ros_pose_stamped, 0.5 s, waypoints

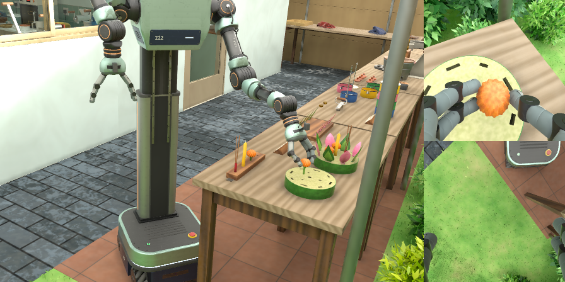R 401 -326 323, 0 0 -100, 0 100 0, 126, tips 0 -75 146, 12 74 147, -12 74 147. L 702 325 119, 64 7 -77, 11 -99 0, 30, tips 0 24 146, 12 -23 146, -12 -23 146. Base. Camera 1879 -623 763, -84 40 -37, 40 91 6
right_pose: {position: {x: 0.4012, y: -0.3262, z: 0.3228}, orientation: {x: 0.000, y: -1.000, z: -0.001, w: 0.001}}
right_gripper: {position: 0.1261}
right_thumb: {thumb_x: 0.0000, thumb_y: -0.0749, thumb_z: 0.1456}
right_index: {index_x: 0.0115, index_y: 0.0736, index_z: 0.1467}
right_middle: {middle_x: -0.0115, middle_y: 0.0736, middle_z: 0.1467}
left_pose: {position: {x: 0.7020, y: 0.3245, z: 0.1193}, orientation: {x: -0.938, y: -0.050, z: -0.341, w: 0.019}}
left_gripper: {position: 0.0300}
left_thumb: {thumb_x: 0.0000, thumb_y: 0.0240, thumb_z: 0.1457}
left_index: {index_x: 0.0115, index_y: -0.0233, index_z: 0.1465}
left_middle: {middle_x: -0.0115, middle_y: -0.0228, middle_z: 0.1464}
base: {forward: 0.0000, left: 0.0000, turn_left: 0.000}

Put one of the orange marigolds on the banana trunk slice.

right_pose: {position: {x: 0.4014, y: -0.3263, z: 0.3227}, orientation: {x: 0.000, y: -1.000, z: -0.001, w: 0.000}}
left_pose: {position: {x: 0.7012, y: 0.3245, z: 0.0971}, orientation: {x: -0.939, y: -0.050, z: -0.340, w: 0.020}}
left_gripper: {position: 0.0153}
left_thumb: {thumb_x: 0.0000, thumb_y: 0.0206, thumb_z: 0.1448}
left_index: {index_x: 0.0115, index_y: -0.0205, index_z: 0.1458}
left_middle: {middle_x: -0.0115, middle_y: -0.0202, middle_z: 0.1457}
